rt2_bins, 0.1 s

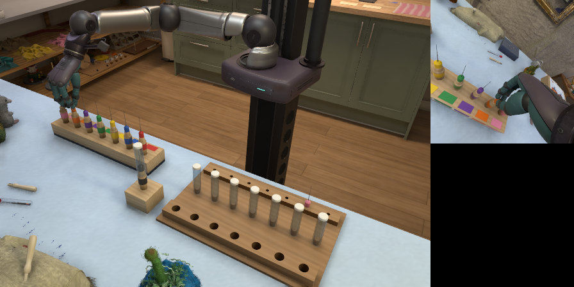R 612 -298 131, 0 0 -100, 99 16 0, 0, tips 15 39 124, 24 53 125, 6 55 126, -10 41 65, -22 39 59. Base. Camera 1062 639 666, -63 -52 -58, -64 77 1

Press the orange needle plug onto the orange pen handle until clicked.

0 128 128 128 128 128 128 255 128 128 128 128 128 128 128 127 127 128 128 127 128 128 128 128 128 128
